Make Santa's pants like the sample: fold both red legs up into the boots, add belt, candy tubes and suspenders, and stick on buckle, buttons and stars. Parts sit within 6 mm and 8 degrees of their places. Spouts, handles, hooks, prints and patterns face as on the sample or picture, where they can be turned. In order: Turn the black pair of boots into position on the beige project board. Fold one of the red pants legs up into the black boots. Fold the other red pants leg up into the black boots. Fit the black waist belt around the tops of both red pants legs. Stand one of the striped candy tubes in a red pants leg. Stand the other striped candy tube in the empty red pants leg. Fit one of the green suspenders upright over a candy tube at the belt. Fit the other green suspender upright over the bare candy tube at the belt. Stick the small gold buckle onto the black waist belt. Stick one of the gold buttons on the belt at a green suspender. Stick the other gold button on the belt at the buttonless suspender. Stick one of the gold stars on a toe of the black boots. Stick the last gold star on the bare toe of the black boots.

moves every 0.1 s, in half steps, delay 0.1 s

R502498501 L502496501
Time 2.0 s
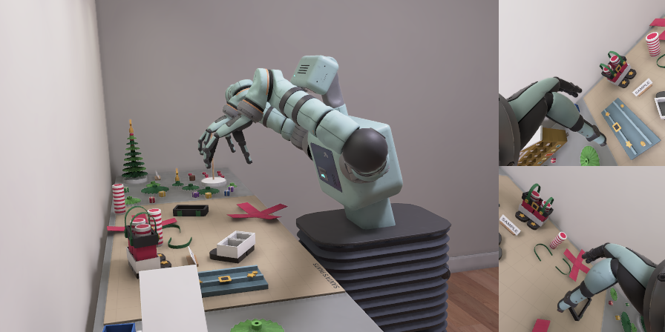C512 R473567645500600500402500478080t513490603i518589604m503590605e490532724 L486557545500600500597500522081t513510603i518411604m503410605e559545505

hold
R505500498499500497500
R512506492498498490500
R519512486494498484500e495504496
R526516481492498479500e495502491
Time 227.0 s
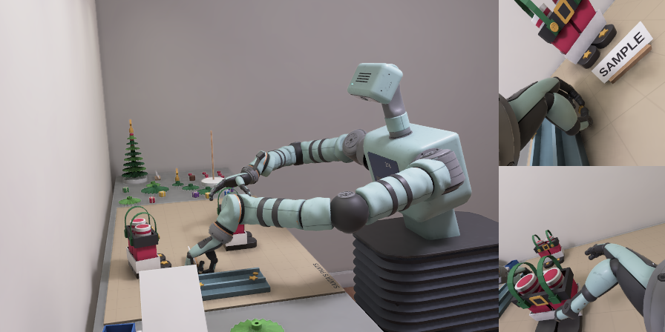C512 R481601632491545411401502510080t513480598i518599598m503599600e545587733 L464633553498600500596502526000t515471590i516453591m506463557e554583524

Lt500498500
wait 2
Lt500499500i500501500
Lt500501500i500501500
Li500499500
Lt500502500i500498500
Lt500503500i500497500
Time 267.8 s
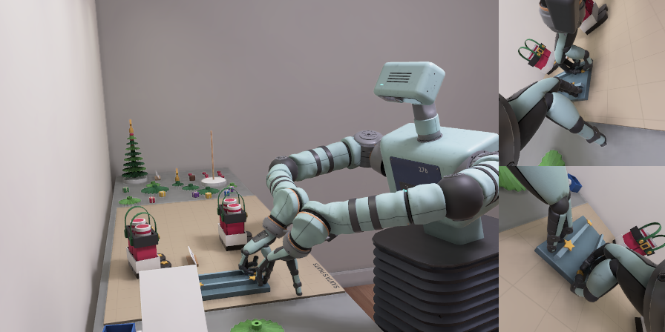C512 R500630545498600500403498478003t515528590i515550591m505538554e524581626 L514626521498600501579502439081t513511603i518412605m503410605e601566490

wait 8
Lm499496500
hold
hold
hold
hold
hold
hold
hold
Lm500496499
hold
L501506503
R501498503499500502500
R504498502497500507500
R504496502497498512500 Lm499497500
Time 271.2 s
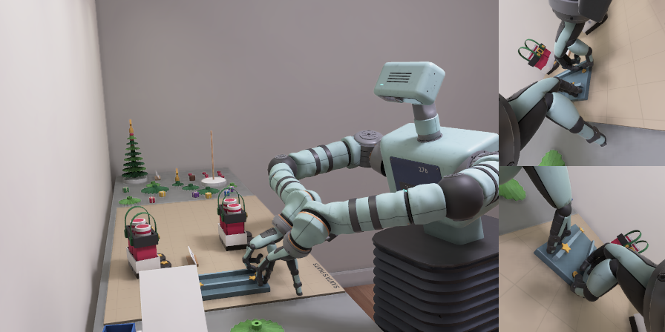C512 R501627546482598496404481478003t515528591i515550591m505536562e523580627 L514626521498600501579502439081t513511603i518412605m503410605e601566490

hold
Lm500497500
hold
R498500504
hold
hold
R499498502
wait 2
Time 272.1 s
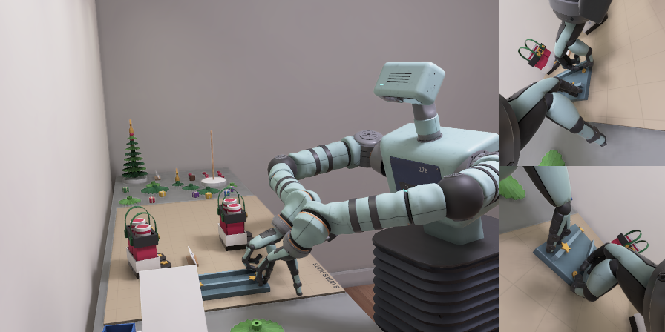C512 R500627546482598496404481478003t515528591i515550591m505536562e523580628 L514626521498600501579502439081t513511603i518412605m503410605e601566490

hold
hold
Lm499497499
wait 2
R500500500503500488500t500498500i500503501
R498504499506500476500t499495500i499505501
R498506499506500476500
R500506500503500484500t500497500 Lm500498501
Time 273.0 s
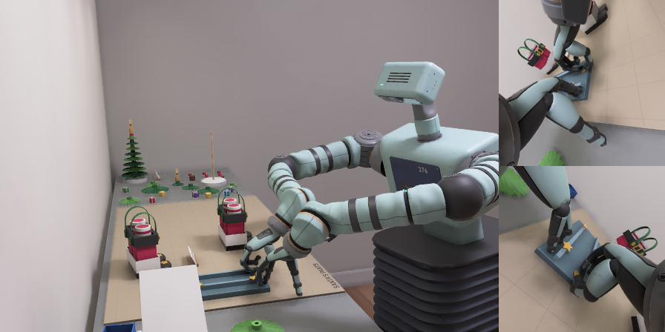C512 R500628545494600499403494478008t514525591i515554592m505537562e524580626 L514626521499600501579501439081t513511603i518412605m503410604e601566490

R502506501501500492500
R500506500
R499504502
hold
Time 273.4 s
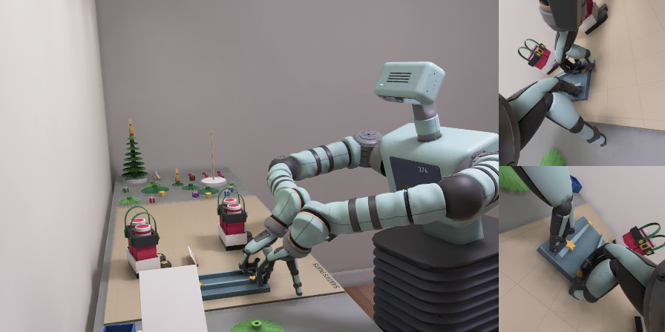C512 R500630545498600500403498478009t514524591i514555592m505537562e524580626 L514626521498600501579502439081t513511603i518412605m503410605e601566490

Ri500501500
L501506503
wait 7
Ri500500501
Rt500505500i500496500
hold
Ri500495500
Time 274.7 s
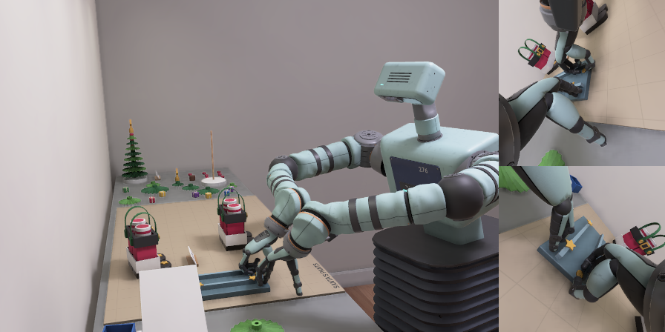C512 R500630545498600500403498478006t514526590i515553591m505537562e524580626 L514626521498600501580502439081t513511603i518412605m503410605e601566490

hold
hold
Rt500497500i500500501
Rt500499499i500498499m500500499
Rt501501499i501497499m500500497 Lm500499500
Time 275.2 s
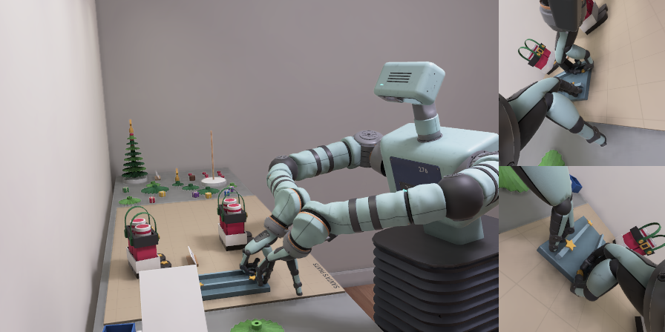C512 R500630545498600500403498478004t514527590i515552591m505537562e524580626 L514626521498600501579502439081t513511603i518412605m503410605e601566490

Ri501496499
Rm500500497
R504500502498500504500t500502499m500500497 Lm500499501
R506498502496500509500t500503499i500497499
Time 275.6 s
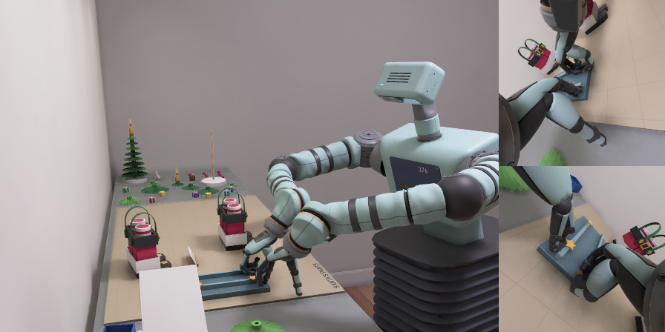C512 R500630545497600499403497478003t515527589i516550591m505537558e524580626 L514626521498600501579502439081t513511603i518412605m504410605e601566490

R506498502497500512500m500500497
R506498502496500514500t500502500
R507498503496498514500m500500498
R507498503496498514500m500501498
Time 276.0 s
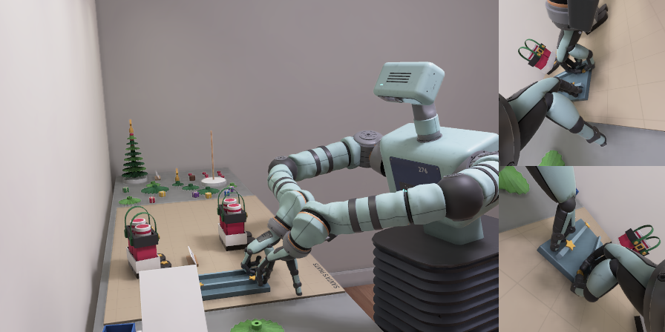C512 R501630545487599497403487477002t515529589i515551592m505537556e524581627 L514626521498600501579502439081t513511603i518412605m504411605e601566489

R506496502498500510500
Lm499498500
R504494502
R504490502
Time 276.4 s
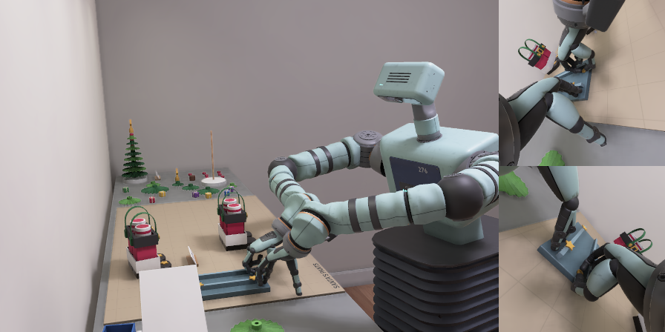C512 R501629545483598496404483478002t515529589i515552592m505538554e524581627 L514626521498600501579502439081t513511603i518412605m504411605e601566489

R504488502
R504488502
R501490503t500501500i500497500
Rt500499501i500502501m500499502 Lm500498501
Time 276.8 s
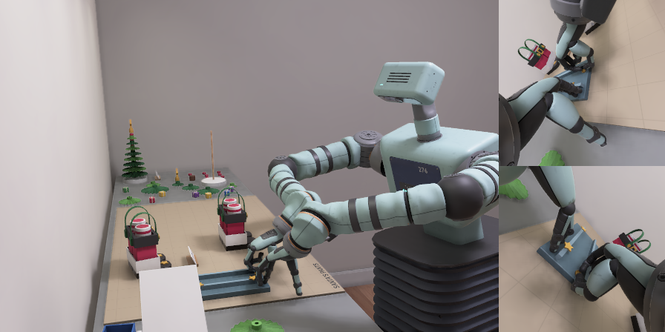C512 R501628545483598496404483477000t515530589i516547590m505538554e523580627 L514626521498600501579502439081t513511603i518412605m503410605e601566490

Rt500500501m500499505
Ri500503501m500499505
Rm500500505
Rm500500504
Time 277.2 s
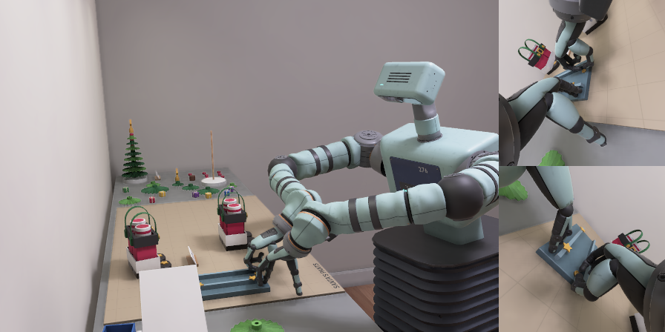C512 R501627545483598496404483477001t515530590i516550591m505536559e523580627 L514626521498600501579502439081t513511603i518412605m503410606e601566489

Rm500500503
hold
Lm500498500
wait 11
Lm500499499
hold
hold
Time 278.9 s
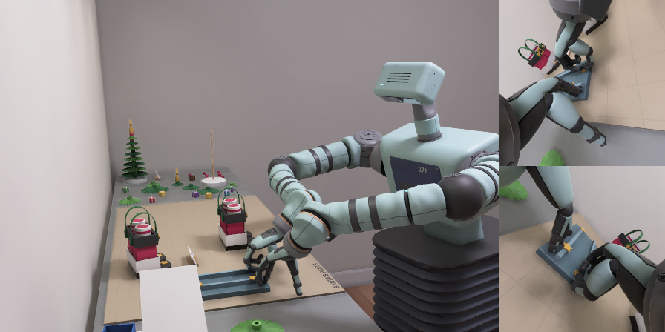C512 R501627545483598496404483477001t515530590i516550591m505536562e523580627 L514626521498600501579502439081t513511603i518412605m504410604e601566490

R496500500503500488500t500498500i499502500
R494502499506500476500t500494500i499506500 Lm499499501
R496504500505500478500
R497506501504500486500
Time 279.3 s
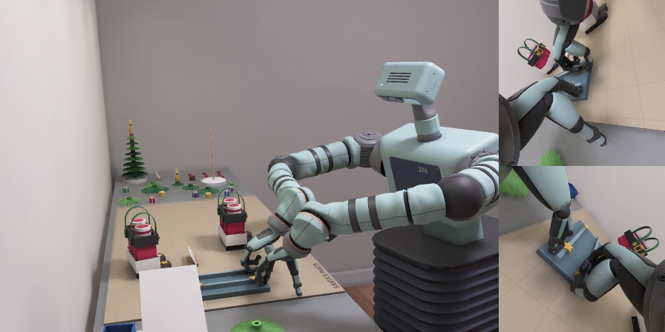C512 R501628545495600499403495477007t515526590i515554591m505536562e524580627 L514626521499600501579501439081t513511603i518412605m503410604e601566490

R497508501 Lm500499501
R499508502
R501504503 Lm500499501
Lm500499501
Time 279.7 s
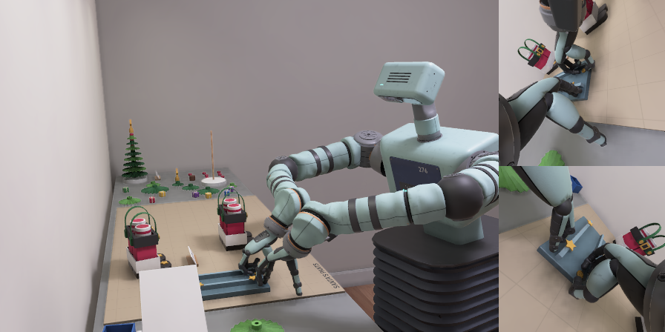C512 R500630545498600500403498477009t515524590i515556591m505536562e524581626 L514626521498600501579502439081t513511603i518412605m503410605e601566490

hold
Rt499499501 Lm500499501
hold
Ri499499501
hold
hold
Ri500499501
Rt500504500i500495500
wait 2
Ri500495500
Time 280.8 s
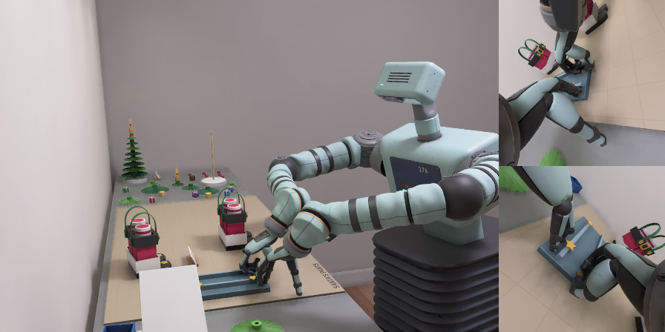C512 R500630545498600500403498477005t514527590i515552591m505536562e524581626 L514626521498600501579502439081t513511603i518412605m503410605e601566490

Rt500502500
Rt500498500i500495500
Rt500499499i500499499
Rt501502498i501497498m500500499
Rm500500497
hold
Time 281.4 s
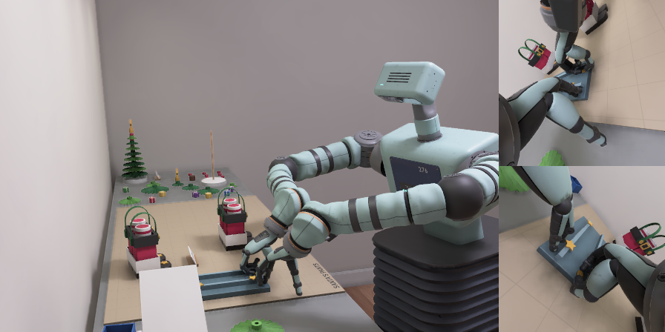C512 R500630545498600500403498477003t515527589i516550591m505536561e524581626 L514626521498600501579502439081t513511603i518412605m504410605e601566489

R501498503499500502500i500496499m500500497
R506498502497500507500t500503499m500500497e500496500
R507496503496500514500t500504499i501495498
R507496503496500514500m500500497 Lm499499500
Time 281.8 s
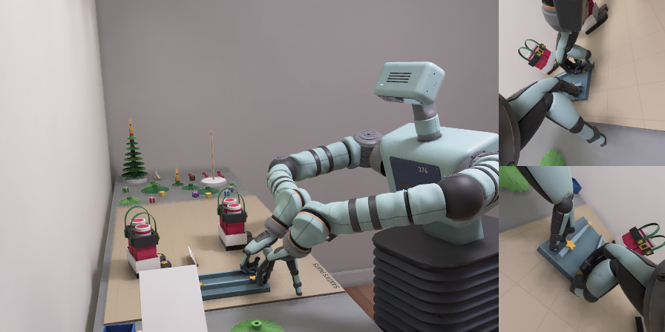C512 R500630545492600498403492477003t515528589i515550592m505536557e524580627 L514626521498600501579502439081t513511603i518412605m504410605e601566490

R507498503496500514500
R509498504496500514500m500500497
R509496504496500514500
R510496502496500514500t500501500m500501498
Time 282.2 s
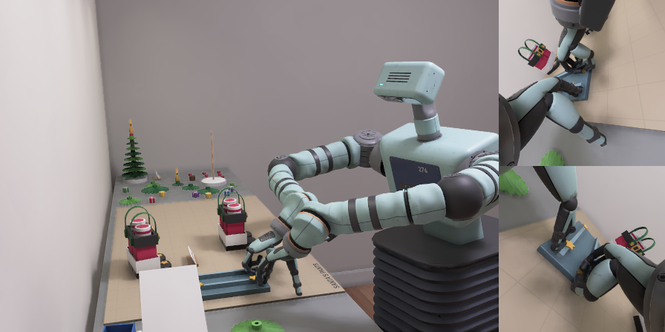C512 R501629545482598496404482478002t515530589i516552592m505536554e524581627 L514626521498600501579502439081t513511603i518412605m504411605e601566490

R510496502498500510500i501492496
R507494503t500501499
R506492502t500503499
R501492503i500495498
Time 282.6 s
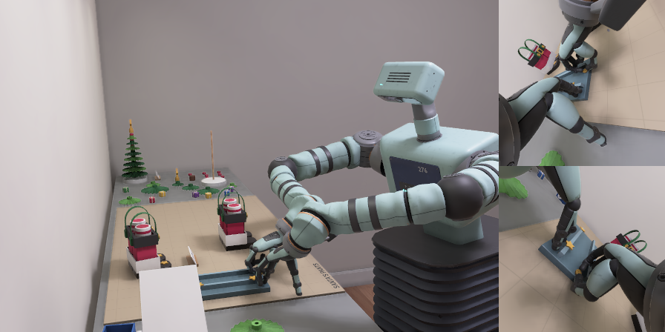C512 R502629546478597495405477478003t515527590i516549591m505537553e524581627 L514626521498600501579502439081t513511603i518412605m503410605e601566490

R499492502t501506498
R499490502
R500490500t501506497
hold
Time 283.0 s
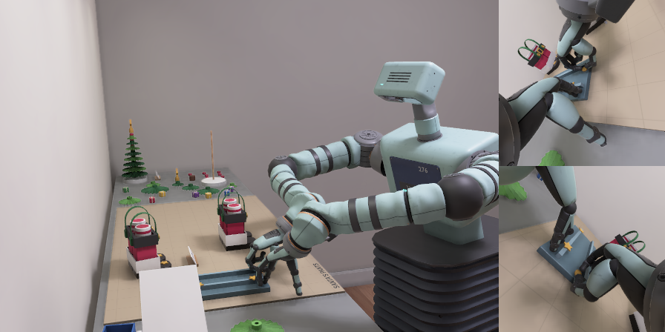C512 R502627546478597495405477478003t515528590i515549592m505537553e524580627 L514626521498600501579502439081t513511603i518412605m503410605e601566490

Rt500504498i500497499
Rt500502499i500498499m500500501
Rm500500502
Rm500500503
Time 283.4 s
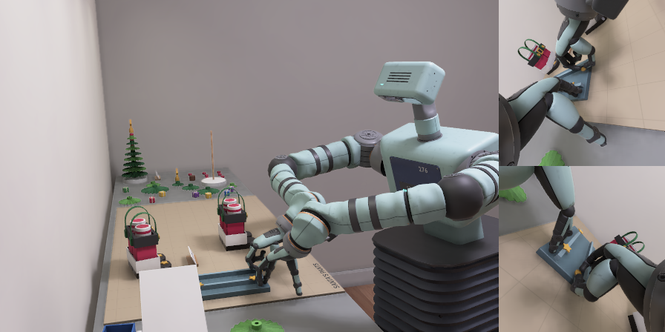C512 R502627546478597495405477478003t515528590i515550592m505537554e524580627 L514626521498600501579502439081t513511603i518412605m503410605e601566490

hold
hold
hold
R501478503
R501460503 L501500503
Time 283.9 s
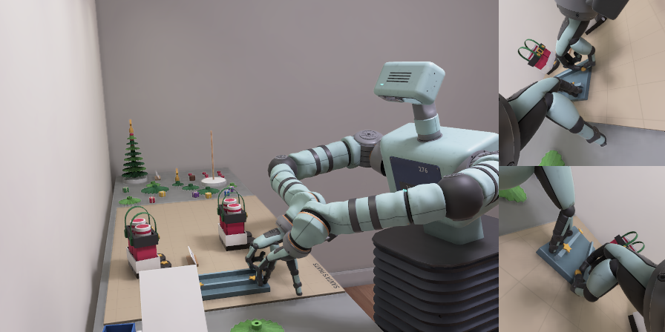C512 R502627546478597495405477478003t515528590i515550592m505537556e523579627 L514626521498600501579502439081t513511603i518412605m503410605e601566490

R501468503 L502470501
L501442503m500499501e498468506
L503452503m500501500e498472506
L505480504
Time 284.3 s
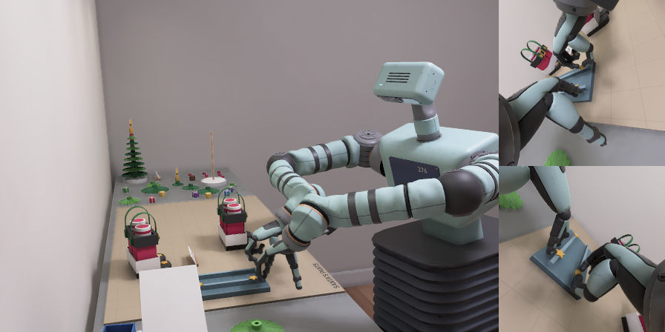C512 R502621546478597495405477478003t515528590i515550592m505537556e523577628 L514619521500600500579500439081t513511603i518412605m503409606e601561490

hold
L502496501
hold
hold
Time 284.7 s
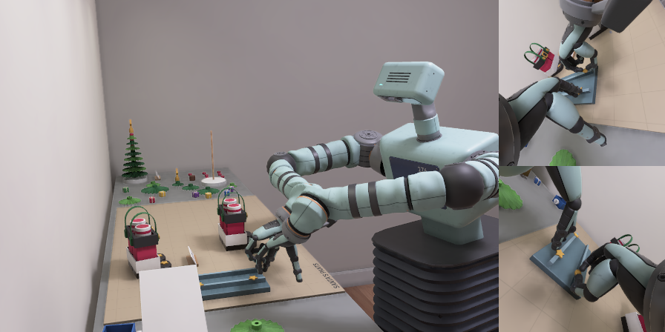C512 R502622546478597495405477478003t515528590i515550592m505537556e523577628 L514618521500600500579500439081t513511603i518412605m503411605e601561490

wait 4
R504496502
hold
hold
hold
